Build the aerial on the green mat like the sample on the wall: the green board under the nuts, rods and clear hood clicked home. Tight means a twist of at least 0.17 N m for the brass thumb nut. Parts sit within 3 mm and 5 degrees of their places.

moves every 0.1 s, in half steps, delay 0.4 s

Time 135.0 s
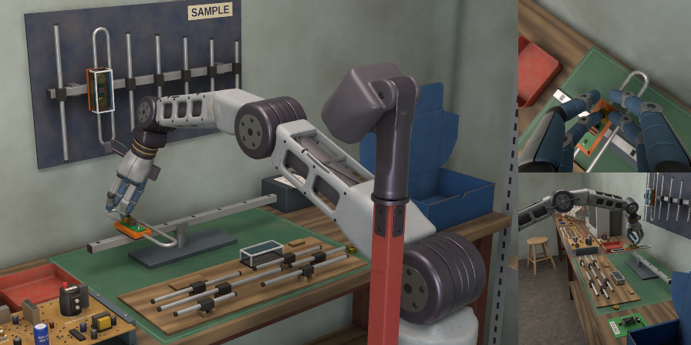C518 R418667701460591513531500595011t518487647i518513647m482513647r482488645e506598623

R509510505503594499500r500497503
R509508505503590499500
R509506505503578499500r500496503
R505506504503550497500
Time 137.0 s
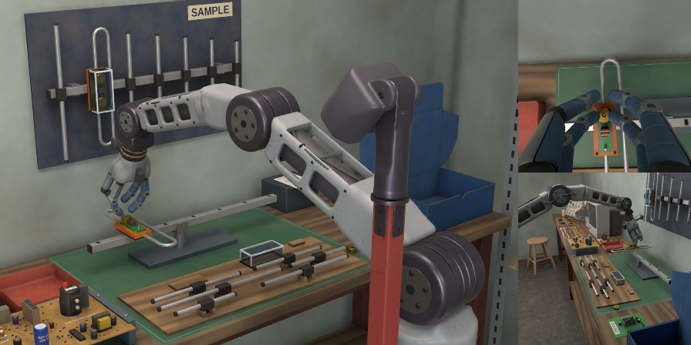C518 R419666702469591529568500573011t518487647i518513647m482513647r482486647e504593619

R499516502500520500500
R502514505501572498500
R502514507500592500500r500500501
R505512508502594501500
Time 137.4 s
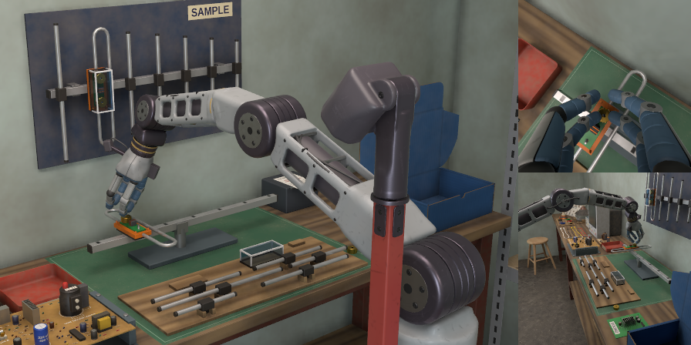C518 R418666700459591508519500598011t518487647i518513647m482513647r482487647e506601625

R506512507503594499500r500499502
R506512507503596499500
R506512507503596499500r500499503
R509510505503592499500
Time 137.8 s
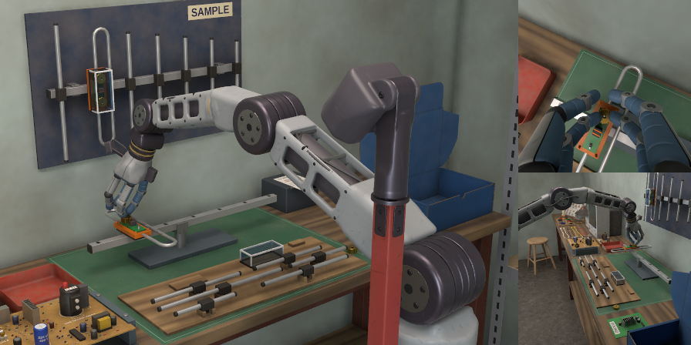C518 R418667701465591523555501583011t518487647i518513647m482513647r482488645e504594619

R509508505503588499500r500498503
R507504505503560497500r500497502
R501494503503498497500r500497502
R497488501503440499500
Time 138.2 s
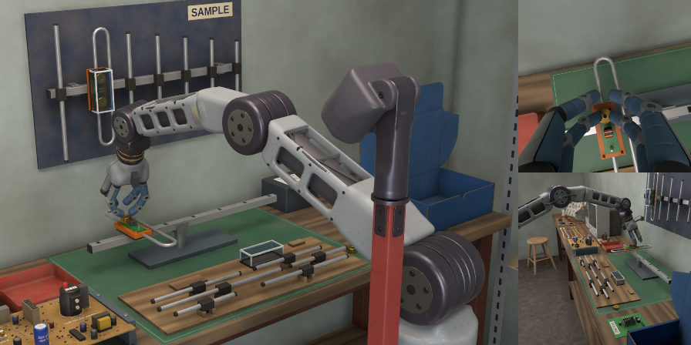C518 R420667703482591538591501541011t518487647i518513647m482514647r482488645e500596616

R494490500502412501500
R493498497500406500500r500500499
R491500495500406500500
R495498496499406502500r500501499
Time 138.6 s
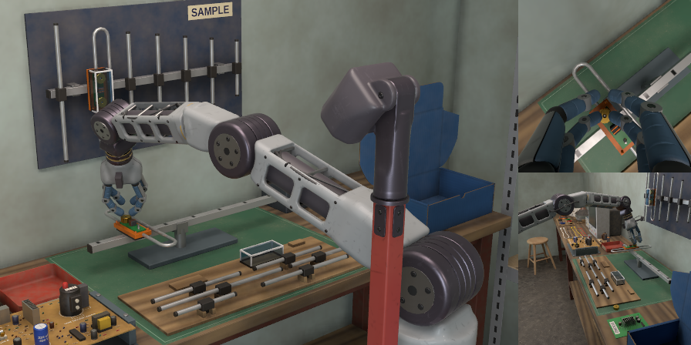C518 R421666703495591541599500513011t518487647i518513647m482513647r482487648e497600615

R493500495499406502500
R496504494499406502500
R496508494500406500500
R498512495500432500500
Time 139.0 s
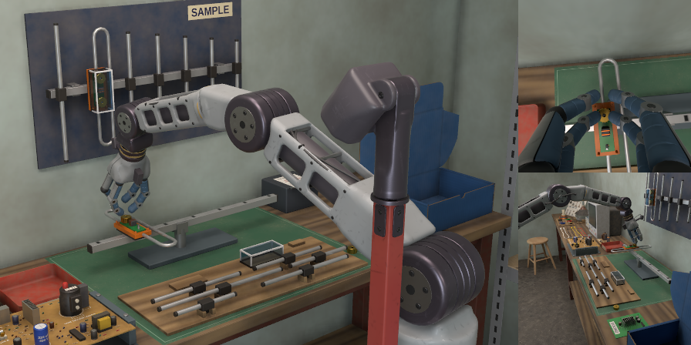C518 R419666702471591530572500570011t518487647i518513647m482513647r482486647e504593618

R500516500500498500500
R500514504500560500500
R502514507500588500500
R503514508500594500500r500499501
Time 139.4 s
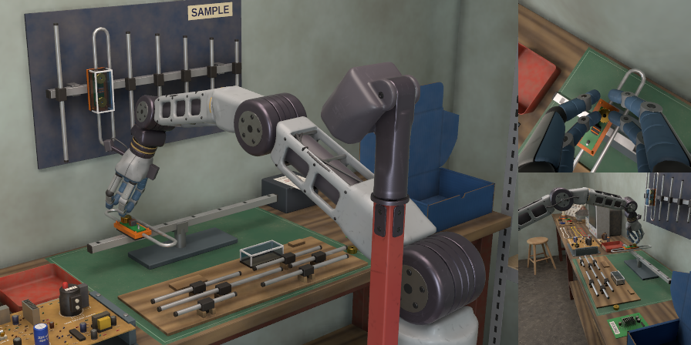C518 R418666700459591510523500597011t518487647i518513647m482513647r482487647e506600624

R506512507503596499500
R506512507503596499500
R506512507503596499500r500498502
R508510507503594499500
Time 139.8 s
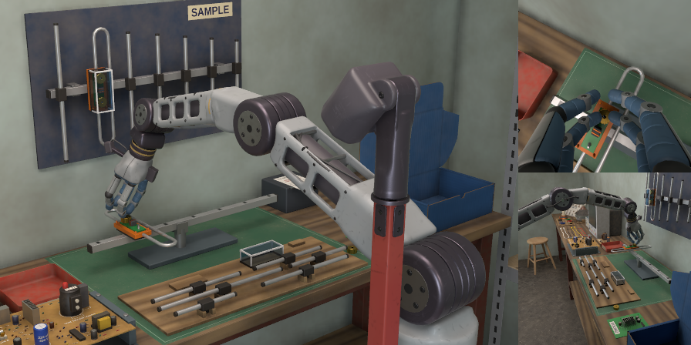C518 R418667701463591521551501586011t518487647i518513647m482513647r482488646e504595620

R507508505503590499500
R507506505503574499500r500497503
R501496503503516499500
R497486501503454499500r500496503
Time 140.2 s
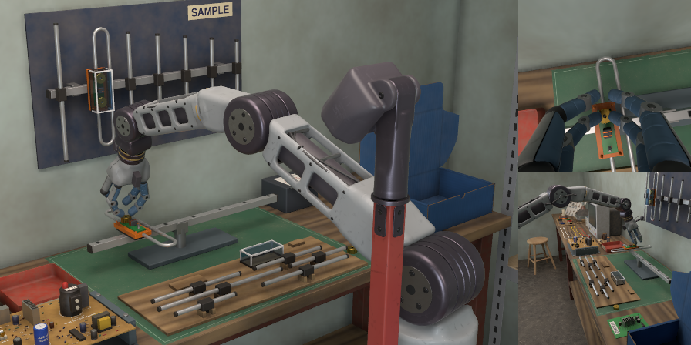C518 R420667703484591538593501538011t518487647i518513647m482513647r482488645e498598616

R496486499503416499500r500495503
R493496497502408501500r500500499
R493502497500406500500
R494500498499406502500
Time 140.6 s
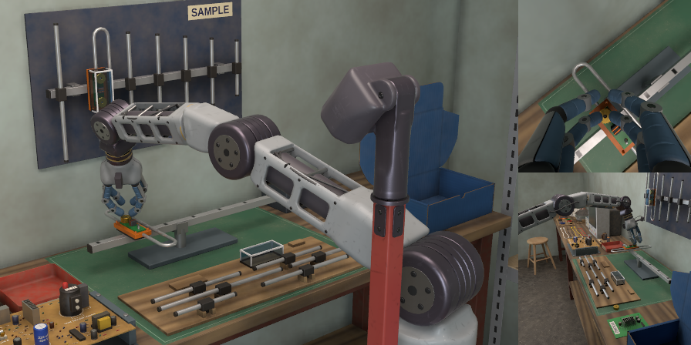C518 R421667703498591541600501504011t518487647i518513647m482514647r482489646e494605616

R493500495499406502500
R496500494499406502500
R495506492500406500500
R498512495499418502500
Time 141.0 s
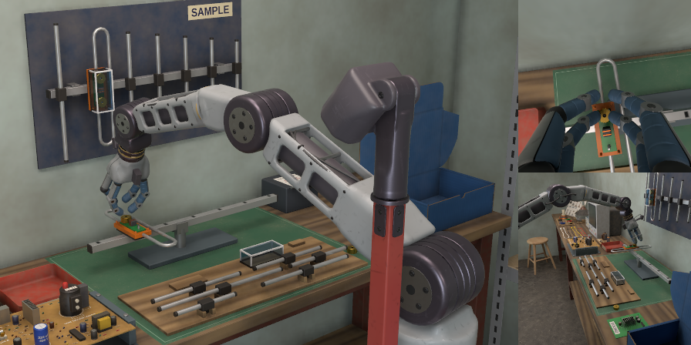C518 R419666702475591534580500560011t518487647i518513647m482513647r482486647e502594617

R498516499500478500500
R500514504500544500500
R502514505501584498500r500502500
R503512508500594500500
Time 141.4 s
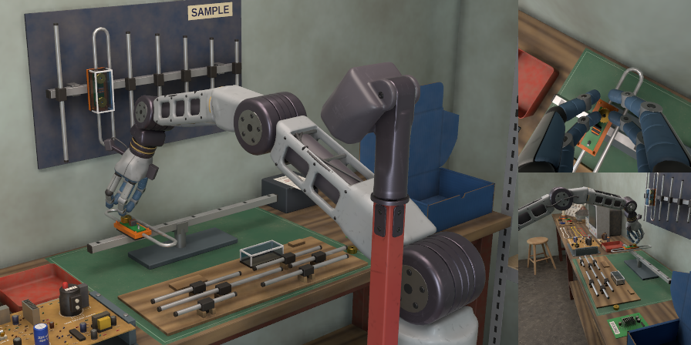C518 R418666700459591509520500598011t518487647i518513647m482513647r482487647e506602625

R505512508503596499500
R506512507503594499500
R506512507503594499500r500500502
R509512505503594499500
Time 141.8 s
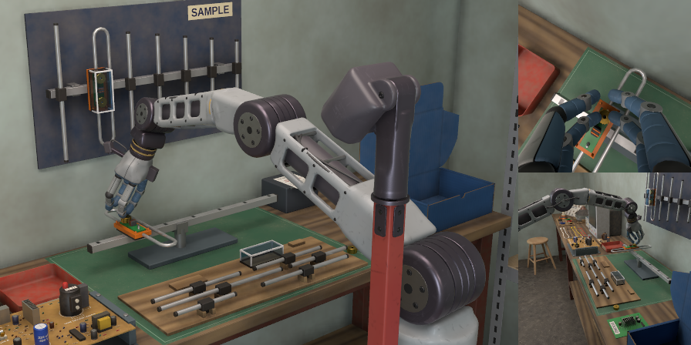C518 R418667701463591519547501588011t518487647i518513647m482513647r482487646e505595620

R509510505503592499500
R509508505503586497500
R507508505503562497500r500499502
R506508502503532499500
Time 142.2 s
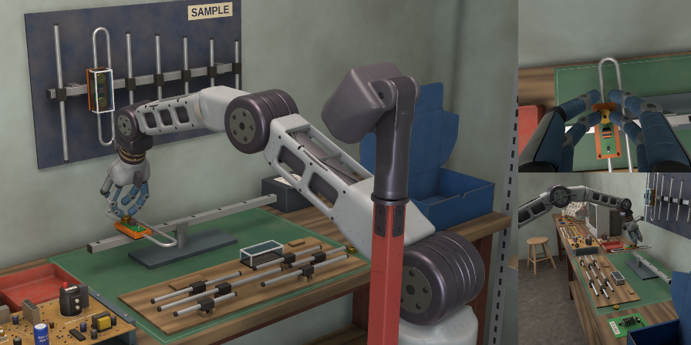C518 R420667703481591537590501543011t518487647i518513647m482514647r482488646e499597616

R504508501r500498502
Rr500498502
hold
R499506502501490496500
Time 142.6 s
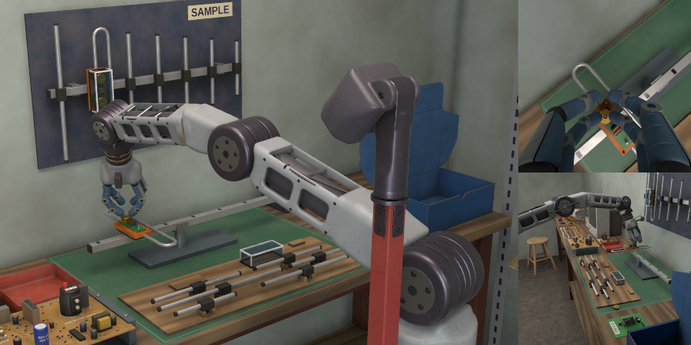C518 R422667703502591541600501495011t518487647i518513647m482514647r482488646e493610616

R497496501501460498500
R496488500503430499500r500497501
R494490498502412501500
R493498497502408501500r500500499
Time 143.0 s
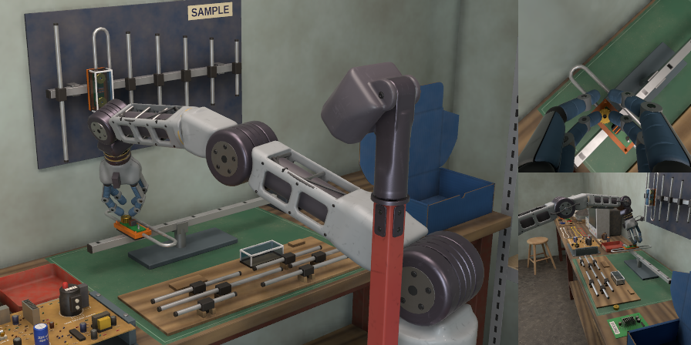C518 R422667703502591541600501493011t518487647i518513647m482513647r482488647e493610616

R493502495500406500500
R493498495499406502500
R493500495499406502500
R498502495499406502500
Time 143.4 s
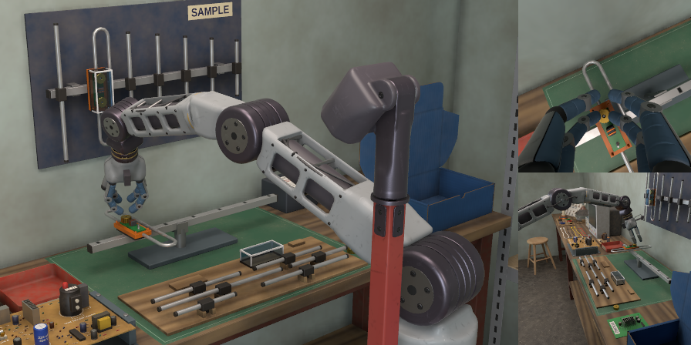C518 R420666703486591540594500533011t518487647i518513647m482513647r482486648e499597615

R497508492500406500500
R498512495500422500500
R498516499500484500500
R500514504500548500500
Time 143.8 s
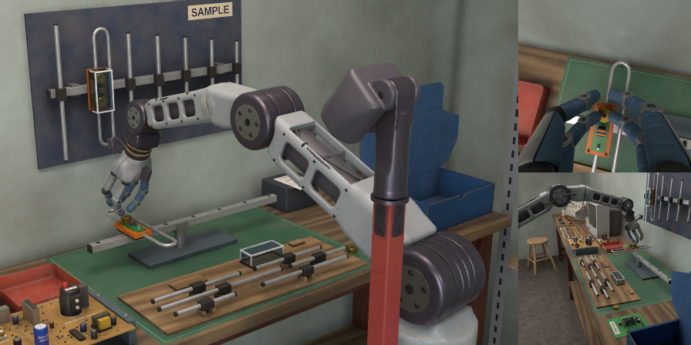C518 R418666702465591524556500583011t518487647i518513647m482513647r482487647e505594619

R502514505500586500500r500501500
R503514508500594500500
R506512507501596498500
R506512507501596498500
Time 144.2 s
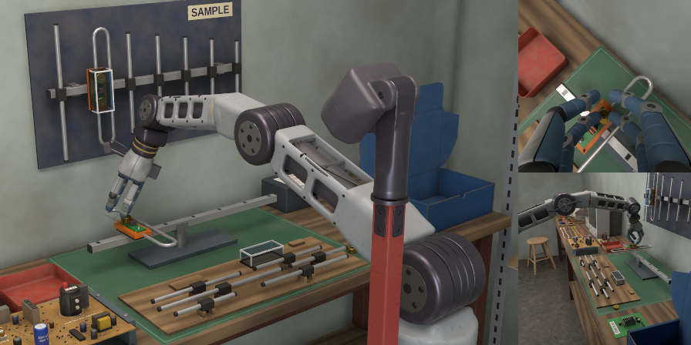C518 R418667700458591508519500598011t518487647i518513647m482513647r482487646e506599624

R508512507503596499500r500499502
R508510507503594499500
R509510505503590497500
R507506505503582497500r500499502
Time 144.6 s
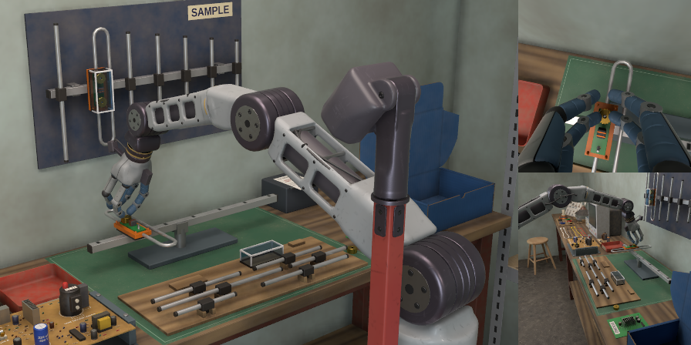C518 R419667702469591528568501574011t518487647i518513647m482514647r482487645e504594618

R504498501503530499500r500499502
R499488502503464499500
R496486499503422499500r500497502
R493496497502408501500r500499500
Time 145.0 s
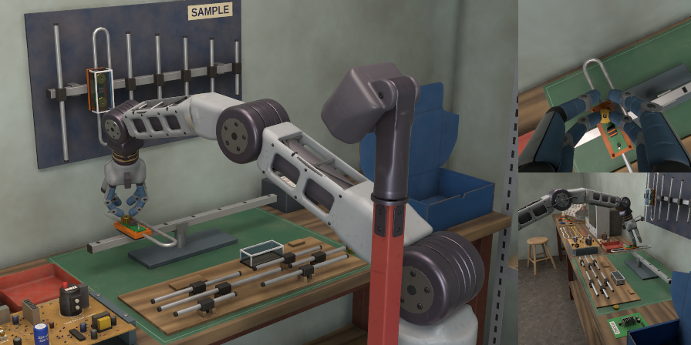C518 R421667703494591541599501512011t518487647i518513647m482514647r482487646e494605616

R493500497500406500500r500501499
R494500498500406500500r500501499
R493500495499406502500
R496498494499406502500
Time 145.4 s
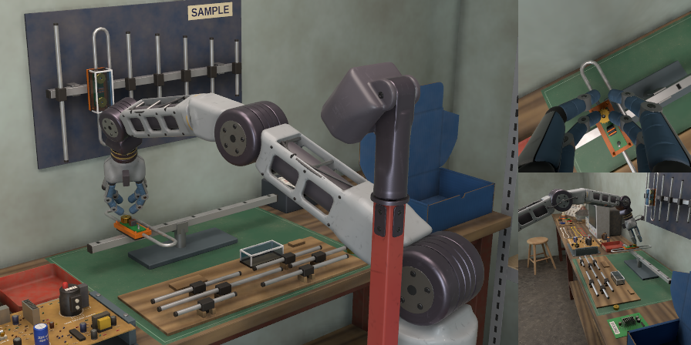C518 R421666703488591540596500528011t518487647i518513647m482513647r482486648e498598615

R496504494499406502500
R497512492499410502500
R499516497499464502500
R499516502500532500500
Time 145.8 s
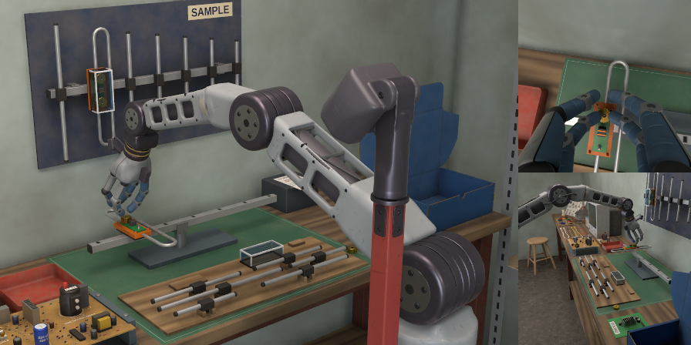C518 R419666702467591525559500580011t518487647i518513647m482513647r482487647e504594619

R502514505501580498500
R503512508501592498500
R505512508503596499500
R505512508503596499500r500499502
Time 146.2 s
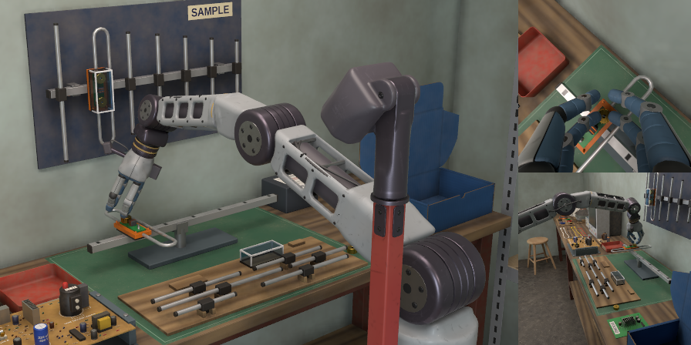C518 R418667700458590505512500599011t518487647i518513647m482513647r482487646e506603626

R506512507503596499500
R508512507503594499500r500498502
R507510505503592499500r500498502
R509508505503588499500r500498503
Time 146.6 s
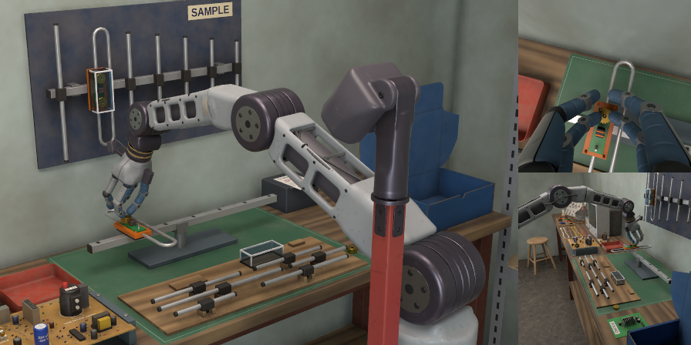C518 R419667702468591526564501577011t518487647i518513647m482513647r482488645e504594619

R505500504503548499500r500497503
R501490503503482499500
R497486501503430499500
R494490498502410501500
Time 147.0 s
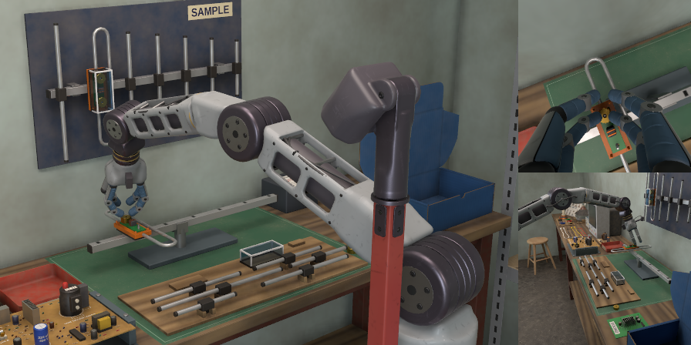C518 R421667703490591540597501523011t518487647i518513647m482513647r482488646e497600616

R491500496502408501500r500501499
R493500497502406501500r500501498
R493500495500406500500
R496500494499406502500r500500499
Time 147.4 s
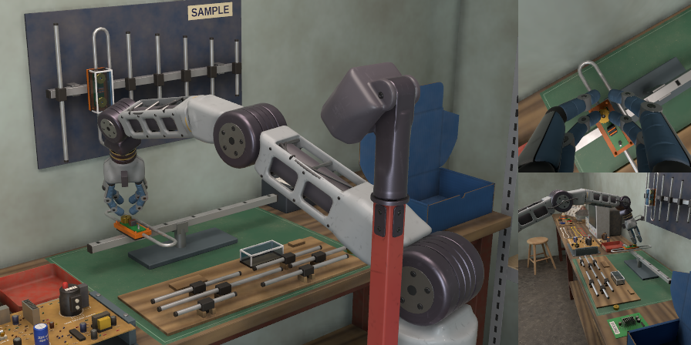C518 R421666703490591540597500524011t518487647i518513647m482513647r482486648e498599615

R494504493499406502500
R496508494499406502500
R497516497
R501516503500512500500
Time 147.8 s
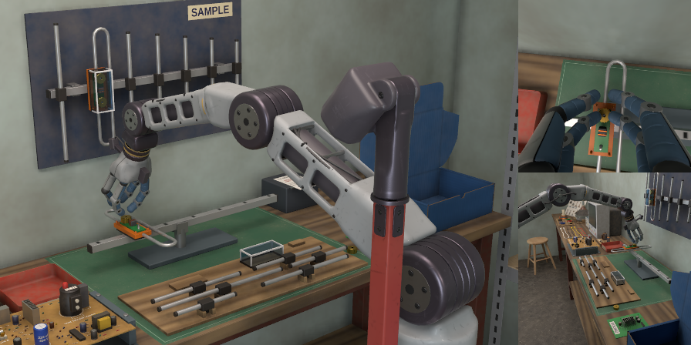C518 R419666702466591524557500582011t518487647i518513647m482513647r482487647e505594620

R502512505501568498500
R502512505501592498500
R503512508500596500500r500500502
R503510508502596501500
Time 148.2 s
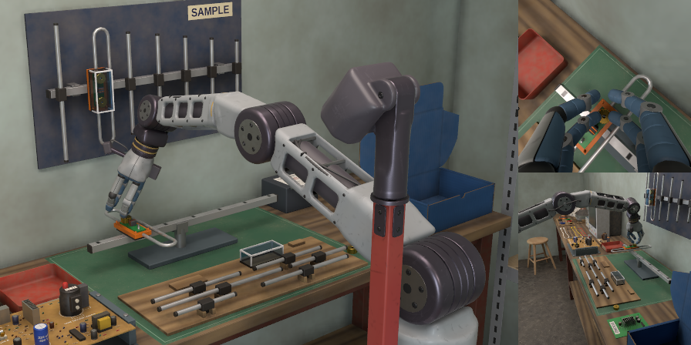C518 R418667700458590505512500599011t518487647i518513647m482513647r482487646e506603626

R505510508503596499500r500498503
R506510507503594499500
R508510507503592499500r500497503
R509508505503588499500
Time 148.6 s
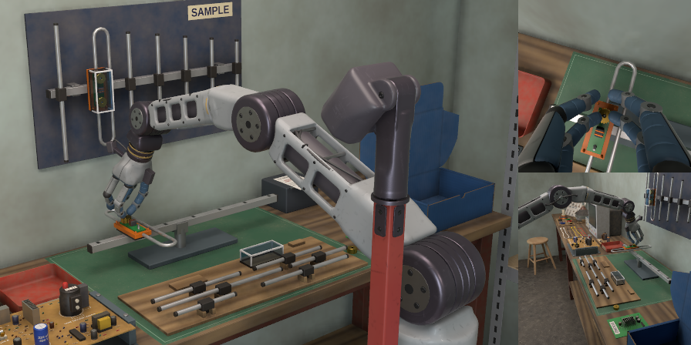C518 R419668702468591527567501574011t518487647i518513647m482513647r482488645e503594618

R506506507503576497500r500496503
R504506506505548498500
Rr500495503
Rr500494503
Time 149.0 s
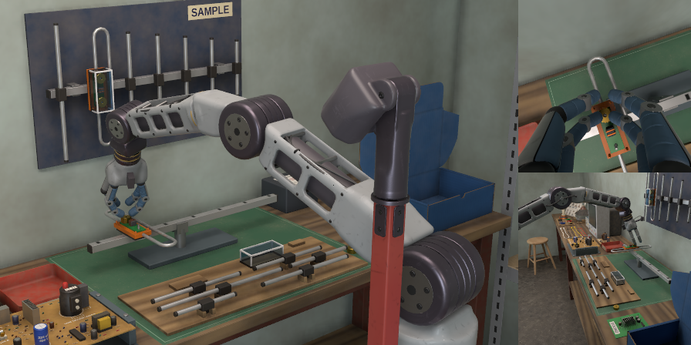C518 R421667702491591540598501521011t518487647i518513647m482513647r482489646e496602616

Rr500494503
R501508503501500498500r500493503
R501500503501476498500
R499492504500444500500r500492503
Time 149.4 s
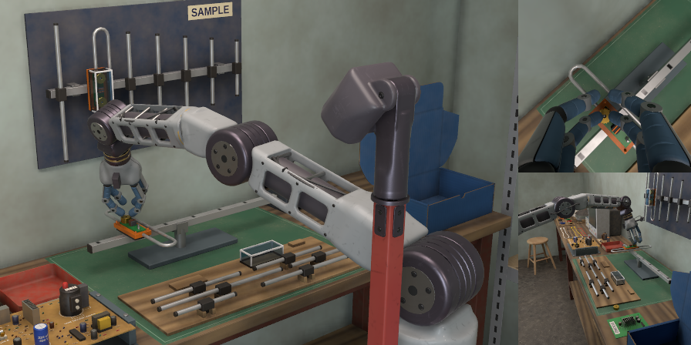C518 R422667703502591542600500493011t518487647i518513647m482513647r482489646e493610616

R497488501502418501500
R494494500502410501500r500498500
R493496497502406501500r500503498
R493500497500406500500r500504498
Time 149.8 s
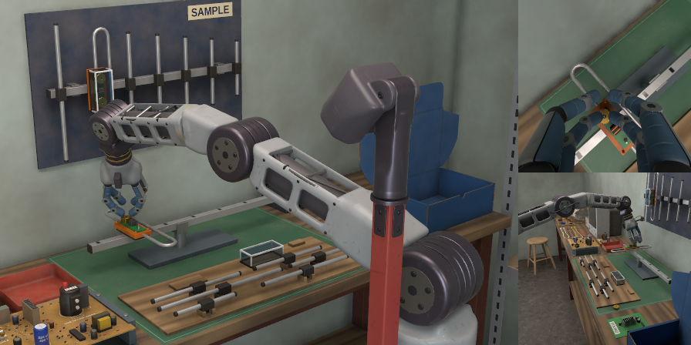C518 R422667703499591541600500504011t518487647i518513647m482513647r482487647e493608616

R493498495499406502500r500503498
R493502495499406502500r500502499
R493506495499406502500
R493512495500406500500
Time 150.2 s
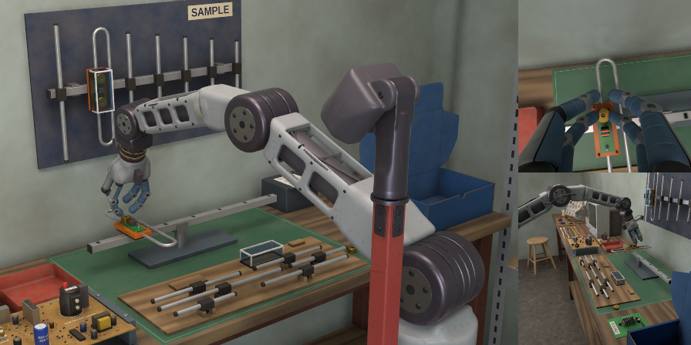C518 R420666703474591534579499561011t518487647i518513647m482513647r482484648e502594616

R496524494500428500500
R497534497500462500500
R499536502498512499500
R502536507498556499500
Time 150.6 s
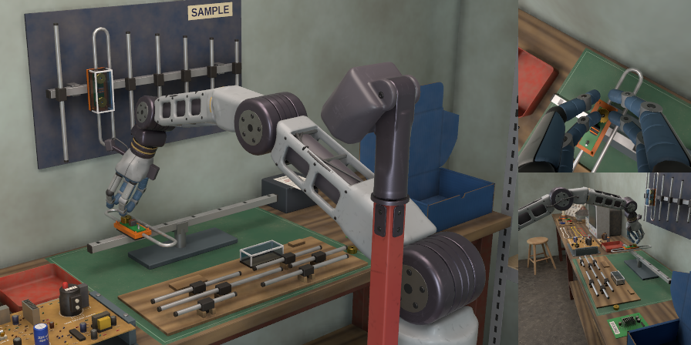C518 R418667701459591508518500598011t518487647i518513647m482513647r482487647e506601625

R505534510501584498500r500498504
R507532509501594498500m500501500
R507532509501594498500r500498505
R508532507503592499500r500497506
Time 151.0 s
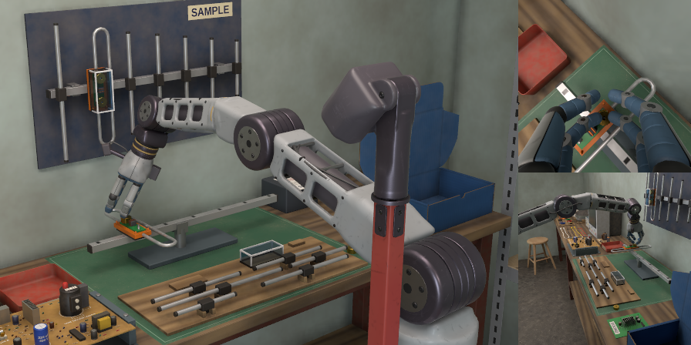C518 R417668700458590505512500599011t518487647i518513647m482513646r482488643e505606627

R510532508503592499500m500500501
R509532510503594499500r500495506
R511534511503596497500r500493507
R512534509503596497500r500492507
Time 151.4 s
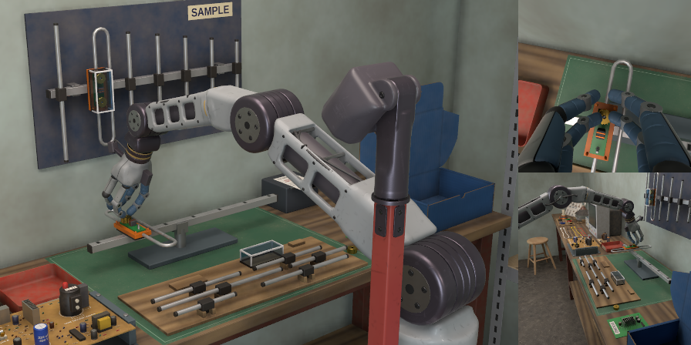C518 R419668702469591527567501574011t518487647i518513647m482513646r482489643e504595620

R510522506503576497500r500490507
R509500505503542497500r500487507
R505488504505498498500t500497500i500503500m500503500r500482507
R498488506504456500500r500481505
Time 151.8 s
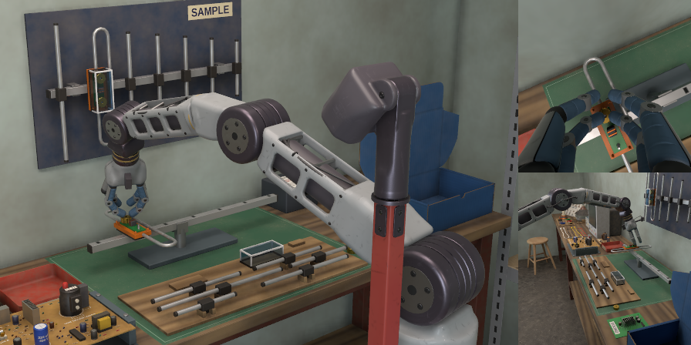C518 R421668703494591540599501512011t518487647i518513647m482514647r482493644e496603616

R493492502504424500500t500501500i500499500m500499500r500488503
R491496501502410501500r500504498
R493496497502406501500r500510496
R493500497499406502500r500509496
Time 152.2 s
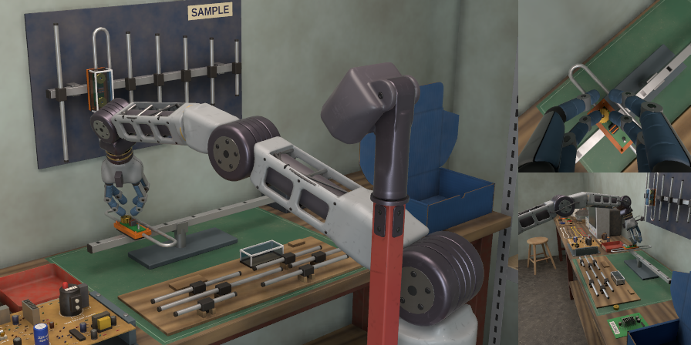C518 R423666703499591541600500501013t518485647i518514647m482515647r482483650e494607616

R494502498500406500500r500505497
R494502498499406502500
R493506495499418502500
R496512499499452502500
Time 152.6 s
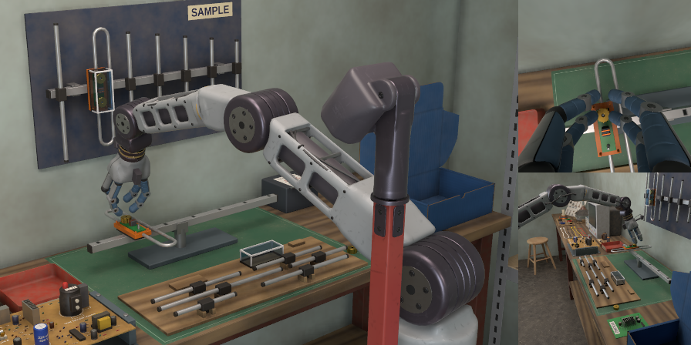C518 R420666702473591532576500565010t518487647i518513647m482513647r482485648e503593617

R496524499
R497528501500498500500
R499536504500510500500r500499501
R500534504501532498500r500498503
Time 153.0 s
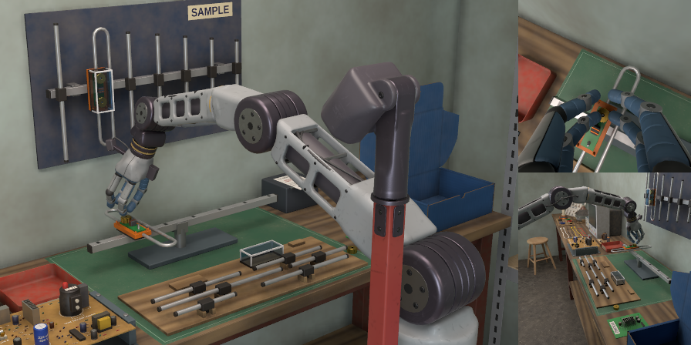C518 R418666701460591515535500594010t518487647i518513647m482513647r482487646e506596622

R502534507501554498500
R503532508501564498500r500498505
R505532508501568498500
R506532507501568498500r500497506
